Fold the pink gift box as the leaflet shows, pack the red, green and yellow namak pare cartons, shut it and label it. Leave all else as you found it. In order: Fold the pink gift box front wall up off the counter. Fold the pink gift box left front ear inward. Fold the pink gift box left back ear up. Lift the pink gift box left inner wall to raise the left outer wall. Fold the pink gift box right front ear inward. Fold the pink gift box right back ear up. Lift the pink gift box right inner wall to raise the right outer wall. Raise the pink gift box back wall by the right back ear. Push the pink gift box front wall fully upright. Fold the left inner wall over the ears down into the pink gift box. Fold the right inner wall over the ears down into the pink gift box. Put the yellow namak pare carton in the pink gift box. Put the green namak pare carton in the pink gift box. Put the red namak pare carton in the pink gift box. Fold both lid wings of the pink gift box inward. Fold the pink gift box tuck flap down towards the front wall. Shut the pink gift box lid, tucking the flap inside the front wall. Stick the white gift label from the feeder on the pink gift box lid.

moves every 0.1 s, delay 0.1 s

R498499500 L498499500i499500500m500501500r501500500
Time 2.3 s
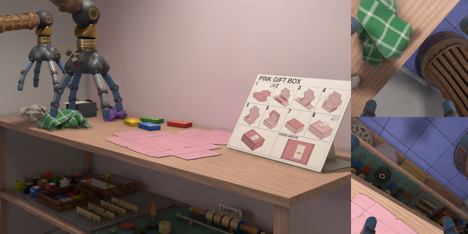C509 R435549609500600500439500579195t500390679i609500679m500609679r391500679e364425554 L361545764500600500561500421196t500610679i610500679m500390679r390500679e290481688

R497498507t500506500i494500500m500494500r506500500 Lt500494500i494500500m500506500r506500500
R494496518502500501500t500512500i489500500m500489500r511500500 Lt500488500i488500500m500512500r512500500
R492495529503500502500t500511500i489500500m500489500r511500500 Lt500489500i488500500m500512500r512500500
R490494537502500502500t500509500i489500500m500489500r511500500 Lt500491500i489500500m500511500r511500500
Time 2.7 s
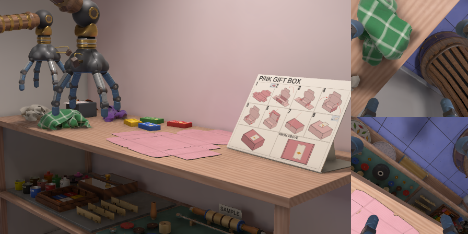C509 R434549614499600502439498579182t500399679i601500679m500601679r399500679e365425554 L361545764500600500561500421182t500601679i600500679m500400679r400500679e289481688

R489493544502500502500t500506500i489500500m500489500r511500500e516502514 Lt500494500i489500500m500511500r511500500
R487493548503500502500t500505500i489500500m500489500r511500500 Lt500495500i489500500m500511500r511500500
R486492551503500502500t500505500i489500500m500489500r511500500 Lt500494500i489500500m500511500r511500500
R486492552503500502500t500507500i489500500m500489500r511500500 Lt500493500i489500500m500511500r511500500
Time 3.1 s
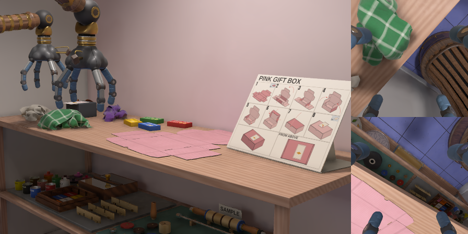C509 R429546634496600506439493579160t500408679i588500679m500588679r412500679e370427559 L361546764500600500561500421160t500592679i587500679m500413679r413500679e290481688

R486492552503500502500t500508500i489500500m500489500r511500500e519506521 Lt500492500i489500500m500511500r511500500
R486492552503499502500t500508500i489500500m500489500r511500500 Lt500492500i489500500m500511500r511500500
R487492551503499502500t500508500i489500500m500489500r511500500 Lt500491500i488500500m500512500r512500500
R486493552503500502500t500509500i489500500m500489500r511500500 Lt500491500i488500500m500512500r512500500
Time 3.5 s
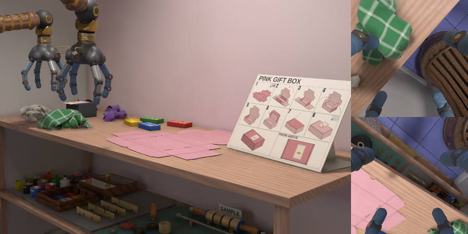C509 R423543658493599509439488578138t500417679i574500679m500574679r426500679e378429568 L361545764500600500561500421137t500582679i574500679m500426679r426500679e289481688

R486493552503500502500t500509500i488500500m500488500r512500500e518509527 Lt500491500i488500500m500512500r512500500
R486493552503500502500t500509500i488500500m500488500r512500500e519507529 Lt500491500i488500500m500512500r512500500
R486492552503500502500t500510500i488500500m500488500r512500500e517509529 Lt500490500i488500500m500512500r512500500
R486492552503500502500t500511500i487500500m500487500r513500500e516510531 Lt500488500i488500500m500512500r512500500
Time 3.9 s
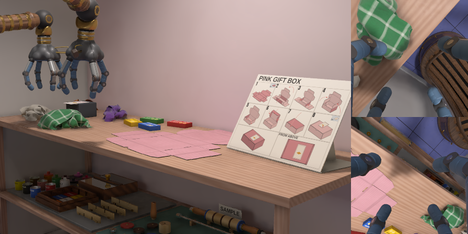C509 R418540681489599513440483578112t500429679i561500679m500561679r439500679e386433580 L361546764500600500561500421111t500571679i560500679m500440679r440500679e289481688

R486492551503500502500t500512500i487500500m500487500r513500500e515510532 L499499500t500488500i487500500m500513500r513500500
R486492551503500502500t500512500i487500500m500487500r513500500e514509532 Lt500488500i487500500m500513500r513500500
R487493548503500502500t500513500i487500500m500487500r513500500e513509533 Lt500487500i493500500m500507500r507500500
R488493543503500501500t500513499i487500499m500487499r513500499e510508529 Lt500487500i494500500m500506500r506500500
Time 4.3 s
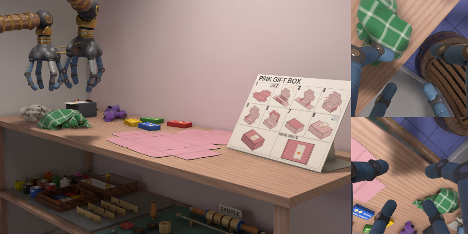C509 R412537704486598517440478577082t500444679i545500679m500545679r455500679e393436595 L361546764500600500561500421081t500556679i545500679m500455679r455500679e289481688

R490495534504500501500t500513499i487500499m500487499r513500499e506508522 Lt500487500i496500500m500504500r504500500
R493495525504500502500t500513500i487500500m500487500r513500500 Lt500497499i492500498m500508498r508500498
R495496515t500512500i488500500m500488500r512500500 Lt500490495i482500493m500518493r518500493
R496498506t500512500i488500500m500488500r512500500 Lt500497499i497500499m500503499r503500499
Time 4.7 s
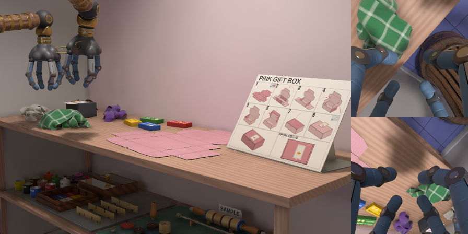C509 R408535718483596521441473576050t500460679i530500679m500530679r470500679e397439605 L361545764500600500561500421062t500543679i538500678m500462678r462500678e289481688

Rt500512500i488500500m500488500r512500500 Lt500491498i493500497m500507497r507500497
Rt500512500i494500500m500494500r506500500 Lt500504503i510500504m500490504r490500504
Rt500512500i495500499m500495499r505500499 Lt500502502
Rt500503498i493500497m500493497r507500497 Li508500503m500492503r492500503
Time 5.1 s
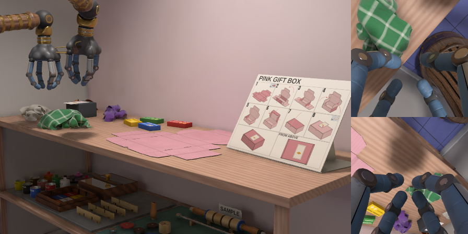C509 R408535719483596522441473576024t500475679i519500679m500519680r481500680e397440606 L361545764500600500561500421053t500539678i534500677m500466677r466500677e289481688

Rt500508495i483500491m500483491r517500491
R497498500t500504500i500500501m500499500r500500501 L497499501
Rt500507498i494500496m500494496r506500496
Rt500511494i484501489m500484489r516501489
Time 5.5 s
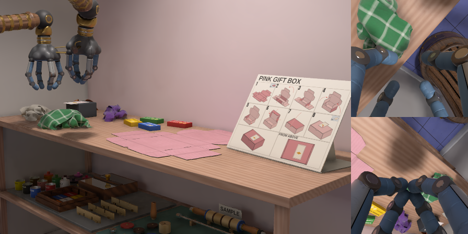C509 R408535719483596522441473576010t500483677i512499677m500513677r488499677e397440605 L361545764500600500561500421060t500540679i539500679m500461679r461500679e289481688

Rt500499502i504501502m500504502r495501502
Rt500497502i502501502m500502502r498501502
hold
Rt500499501i502500501m500501501r498500501 B501497500
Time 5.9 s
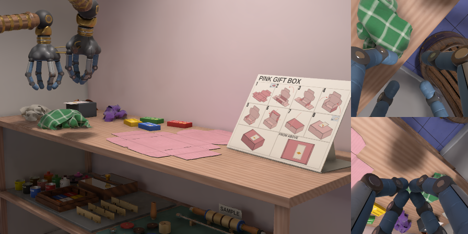C509 R408535719483596522441473576010t500484678i513500677m500514677r487500677e397439605 L361545764500600500561500421060t500540679i539500679m500461679r461500679e289481688

Ri504500502m500503502r496500502 B504492499
R499500500m500503501 L499499499 B506486499
B508481498
B510476498
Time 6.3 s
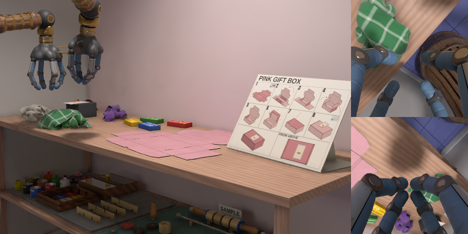C509 R412535716483596521441473576013t500483679i516500679m500516679r484500679e400440603 L365545762500600500561500421060t500540679i539500679m500461679r461500679e292481686

B513472498
B515468498
B516463497
B517459496
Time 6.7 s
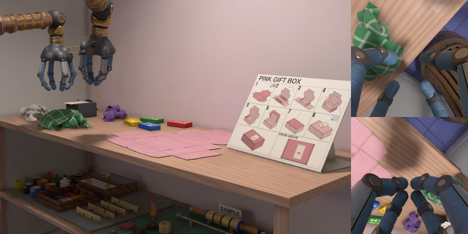C509 R425535708483596522442473577014t500483679i516500679m500517679r484500679e411440596 L378545754500600500561500420060t500540679i539500679m500461679r461500679e304481680

B519456496
B521454496
B522451496
B522449496
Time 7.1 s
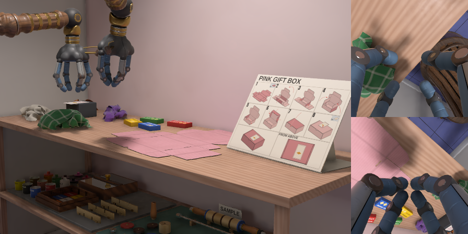C509 R445535695484596522443473577014t500483679i516500679m500517679r484500679e429440584 L399545742500600500560500420060t500540679i539500679m500461679r461500679e323481669

B523447496
B523446495
B523446495
B524446496
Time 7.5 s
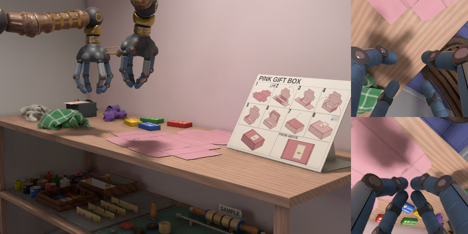C509 R468535680484596522444473578014t500483679i516500679m500517679r484500679e450440569 L422545727500600500558500419060t500540679i539500679m500461679r461500679e345481655

B524447496
B523448495
B522449496
B521451496
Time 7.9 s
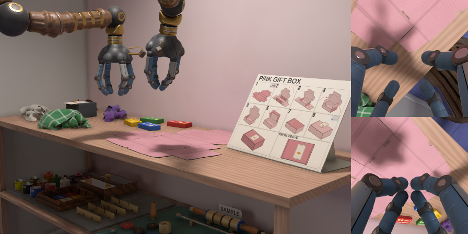C509 R491535664484596522445473579014t500483679i516500679m500517679r484500679e471440554 L446545712500600500557500418060t500540679i539500679m500461679r461500679e368481641

B520454496
B519457496
B518460497
B516464497
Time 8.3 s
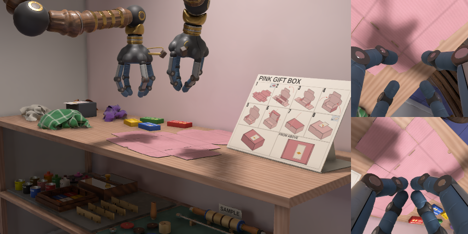C509 R510535651484596523446473579014t500483679i516500679m500517679r484500679e490440540 L465545699500600500556500417060t500540679i539500679m500461679r461500679e387481629

B514469497
B512473498
B510477498
B507482499
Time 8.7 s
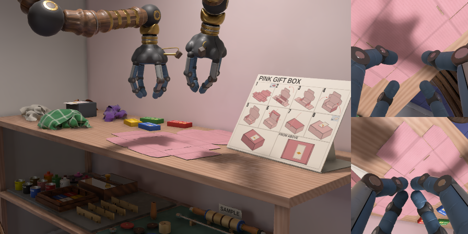C509 R523535642485596523446473580014t500483679i516500679m500517679r484500679e503440531 L479545691500600500556500417060t500540679i539500679m500461679r461500679e401481620

B505488499
B503493499
hold
hold
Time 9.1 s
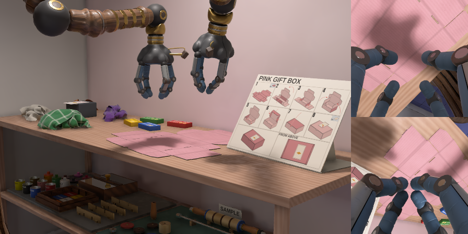C509 R527535638485596523447472580014t500483679i516500679m500517679r484500679e508440526 L483545687500600500555500417060t500540679i539500679m500461679r461500679e406481616

hold
hold
hold
hold
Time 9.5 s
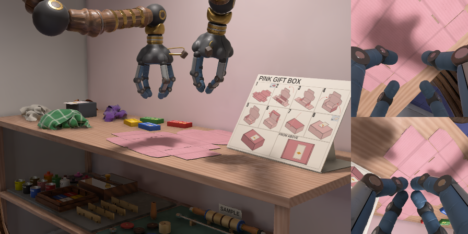C509 R526535639485596523447473580014t500483679i516500679m500517679r484500679e508440527 L483545688500600500556500417060t500540679i539500679m500461679r461500679e406481617

hold
L498499501
L499498502500501500500
L500497502500503499500
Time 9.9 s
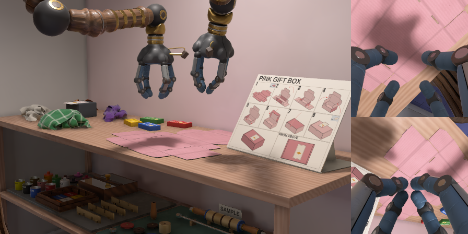C509 R527535639485596523447473580014t500483679i516500679m500517679r484500679e508440526 L483545687500600500555500417060t500540679i539500679m500461679r461500679e406481616

L502496502500503499500
L502496502500504500500e503502507
L503495502500505500500e503504509
L503495503500505499500e503504509
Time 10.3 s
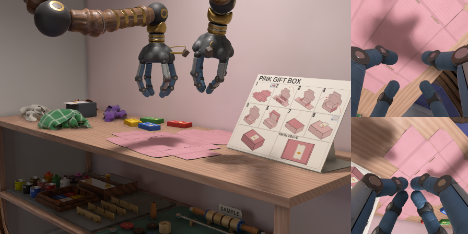C509 R527535639485596523447473580014t500483679i516500679m500517679r484500679e508440526 L484544688500600500550500413060t500540679i539500679m500461679r461500679e407482618

L504494504500506499500e504503509
L504493504500507499500e504503511
L504493503499508499500e504503512
L504493503499509499500e504504512
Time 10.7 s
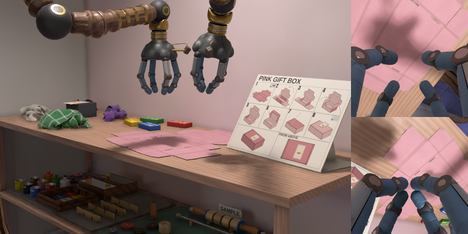C509 R527535639485596523447473580014t500483679i516500679m500517679r484500679e508440526 L487541690501600500541500409060t500540679i539500679m500461679r461500679e407484622

L505493503500510499500e503505513
L504493503500511500500e503505514
L504493503500512500500e503504514
L503494503500513500500e503505515
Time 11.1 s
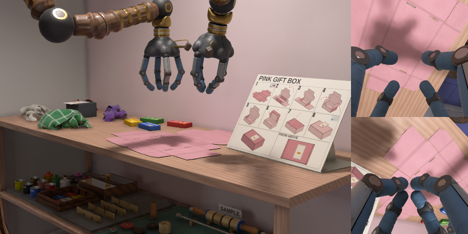C509 R527535639485596523447473580014t500483679i516500679m500517679r484500679e508440526 L490538691501600500526500403060t500540679i539500679m500461679r461500679e408486627

L502494503499513500500e502506516
L502494502499513500500e502507517
L501495503500514500500e500507518
L500495503500514499500e499508519
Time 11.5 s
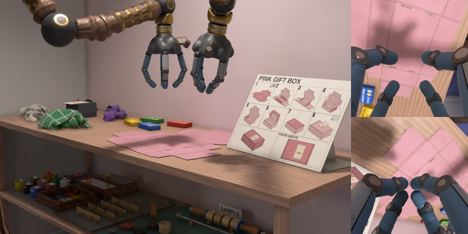C509 R527535639485596523447473580014t500483679i516500679m500517679r484500679e508440526 L491536692500600499505499400060t500540679i539500679m500461679r461500679e407489633

L500495503499513499500e499508520
L500495505499512498500e498509521
L499495506498510497500e495510522
L499494506498508495500e493511524
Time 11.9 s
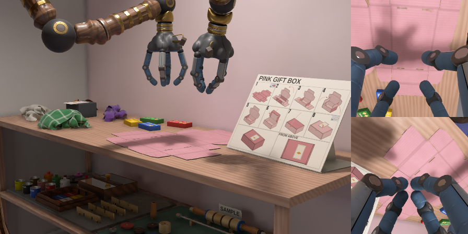C509 R527535639485596523447473580014t500483679i516500679m500517679r484500679e508440526 L492534693502600499485499401060t500540679i539500679m500461679r461500679e405494642

L498493505498507494500e490513525
L498492504497505493500e487513525
L498491503496503491500e486513524
L498491501496502490500e484512522
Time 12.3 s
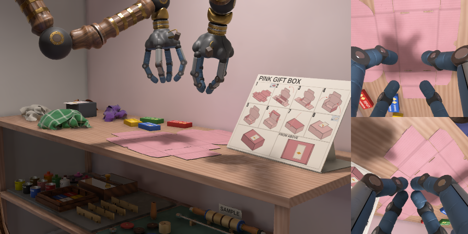C509 R527535639485596523447473580014t500483679i516500679m500517679r484500679e508440526 L493531695511599495476498403060t500540679i539500679m500461679r461500679e400500653

L497491498495502490500e482512522
L497491496494502490500e482511522
L497492494494503490500e482510520
L497494492495505491500e482509518
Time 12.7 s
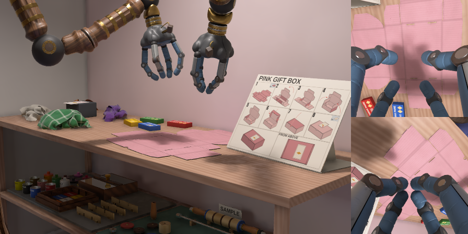C509 R527535639485596523447473580014t500483679i516500679m500517679r484500679e508440526 L492527694525596488472495404060t500540679i539500679m500461679r461500679e391506662

L498496492496506491500e484507516
L499499493496507492500e486506514
L501502494497508492500e488504513
L502504496498509492500e489503512
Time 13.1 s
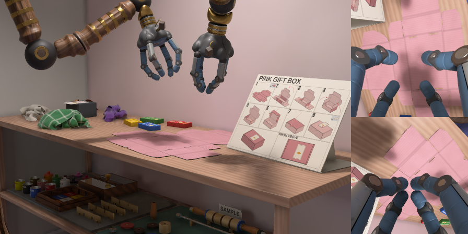C509 R527535639485596523447473580014t500483679i516500679m500517679r484500679e508440526 L493526690535591480462494408060t500540679i539500679m500461679r461500679e383510669

L503506498498509493500e491503511
L504508499499509493500e492503510
L505509499500509492500e492502510
L504510499500509492500e491502509
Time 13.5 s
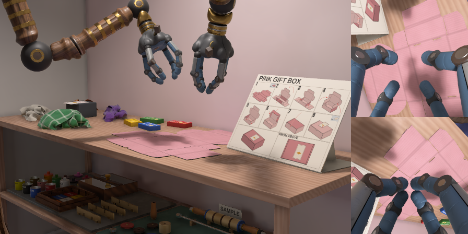C509 R527535639485596523447473580014t500483679i516500679m500517679r484500679e508440526 L495529688541587473449498414060t500540679i539500679m500461679r461500679e377511674

L503510498500509492500e491502508
L503510497500508492500e491502507
L503511496500508492500e491502506
L503510495500508492500e492502506
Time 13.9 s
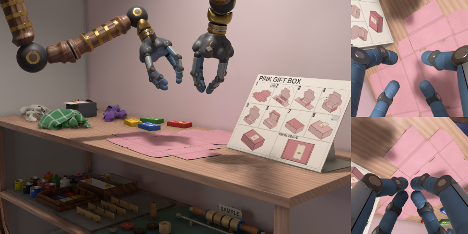C509 R527535639485596523447473580014t500483679i516500679m500517679r484500679e508440526 L498534687547582467438505422060t500540679i539500679m500461679r461500679e373513677

L503508493500507493500e493501506
L504507491499507493500e495501506
L506504487499508493500e498500506
L509501483500510493500e503499508
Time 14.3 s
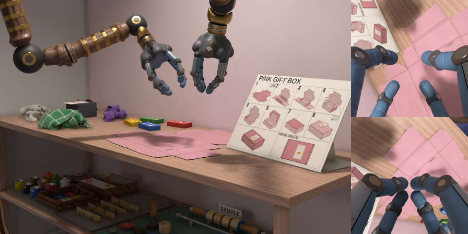C509 R527535639485596523447473580014t500483679i516500679m500517679r484500679e508440526 L501538683551577461430512430060t500540679i539500679m500461679r461500679e369513680

L511497479501510494500e508497510
L511493476502510496500e513495513
L511491476503511498500e517493516
L510491477504511499500e520491519
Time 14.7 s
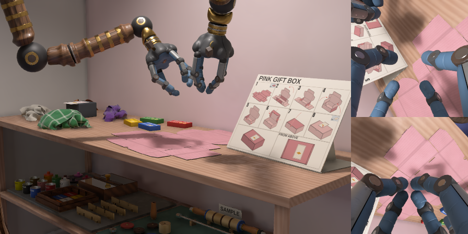C509 R527535639485596523447473580014t500483679i516500679m500517679r484500679e508440526 L506536672550574455420519442060t500540679i539500679m500461679r461500679e371512684

L508490478506511500500e521490521
L505490481507511500500e521489522
L502489483507510500500e519488522
L499488484508510501500e519487522
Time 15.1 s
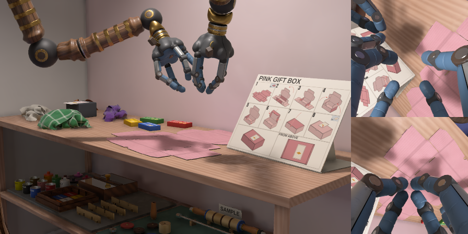C509 R527535639485596523447473580014t500483679i516500679m500517679r484500679e508440526 L510532663542579455412523459060t500540679i539500679m500461679r461500679e379509692

L496488484509510501500e518487522
L494487485510509500500e517487523
L491487487511508500500e515486523
L489488488511508500500e515485522
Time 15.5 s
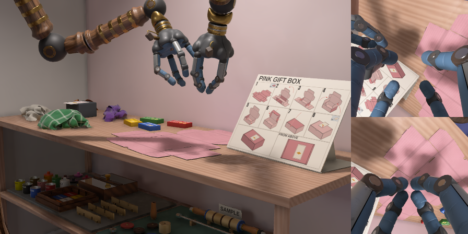C509 R527535639485596523447473580014t500483679i516500679m500517679r484500679e508440526 L508527656536585462407528475060t500540679i539500679m500461679r461500679e385504701

L487489489511508500500e514485522
L484491490511507500500e512485522
L482494492511507500500e511484522
L480497495511507500500e510484521
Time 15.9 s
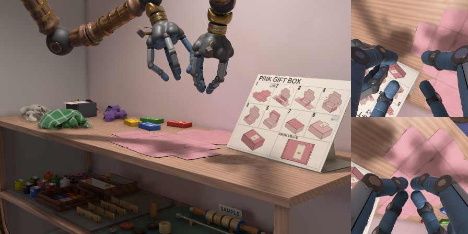C509 R527535639485596523447473580014t500483679i516500679m500517679r484500679e508440526 L502524652533591474405531491060t500540679i539500679m500461679r461500679e390498710

L478500497511506501500e509484521
L477502499510505502500e509484520
L477504501510505502500e508485519
L476506504510505501500e507485519
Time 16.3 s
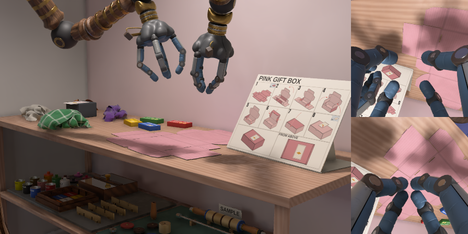C509 R527535639485596523447473580014t500483679i516500679m500517679r484500679e508440526 L493524651530594487405531505060t500540679i539500679m500461679r461500679e393492719

L475507505510505502500e505485518
L474507507510505502500e505485517
L474508509510504502500e504485516
L474509511509504503500e503486515
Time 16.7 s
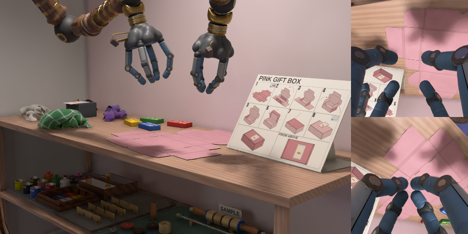C509 R527535639485596523447473580014t500483679i516500679m500517679r484500679e508440526 L482528654528596500405528516060t500540679i539500679m500461679r461500679e394486728

L474509512509504503500e503486515
L474509512509503503500e502488514
L475509513508502503500e501488513
L475509514507502503500e501487513
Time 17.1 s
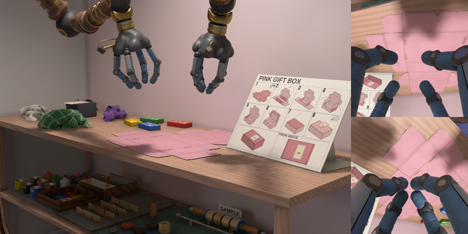C509 R527535639485596523447473580014t500483679i516500679m500517679r484500679e508440526 L471532660525596512406522525060t500540679i539500679m500461679r461500679e394480735

L476508514507503503500e500488513
L477507514507502502500e500490511
L477507515507502502500e500490510
L478506514506502503500e499490510
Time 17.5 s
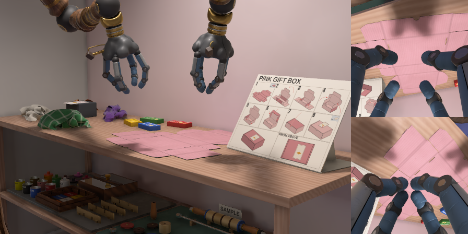C509 R527535639485596523447473580014t500483679i516500679m500517679r484500679e508440526 L461536666523595522406516530060t500540679i539500679m500461679r461500679e393475741

L480505514506501503500e499491509
L480505513505501502500e499492508
L481505512505501502500e499492508
L483504512504501502500e499493506
